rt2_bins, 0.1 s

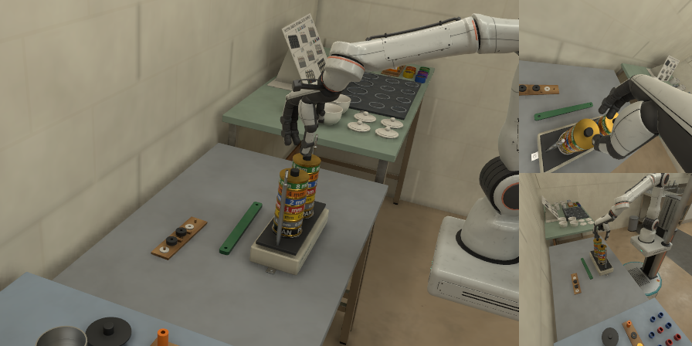R 585 60 1080, -1 0 -100, 71 -71 0, 46, tips 21 32 176, 34 100 178, 9 100 178, -14 57 94, -31 56 84. Base. Camera 223 1408 1688, 29 -84 -45, -93 -37 9

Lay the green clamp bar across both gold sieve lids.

0 127 128 128 128 128 128 169 128 128 128 128 128 128 128 128 128 128 128 128 128 128 128 136 124 128
